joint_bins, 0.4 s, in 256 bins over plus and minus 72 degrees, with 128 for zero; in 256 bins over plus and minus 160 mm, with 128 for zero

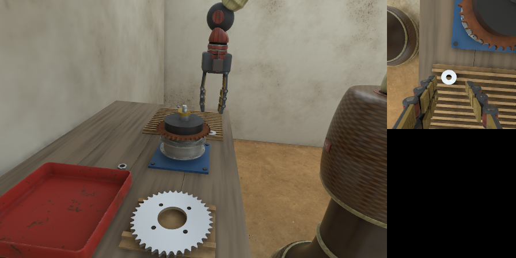R joints -1 23 32 91 0 34 -106, 596 13 124, 0 0 -100, 95 30 0, 49. Torso joints 290. Camera 465 744 356, 23 -89 -40, -96 -28 6

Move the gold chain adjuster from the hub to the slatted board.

117 127 122 123 129 140 122 95 128
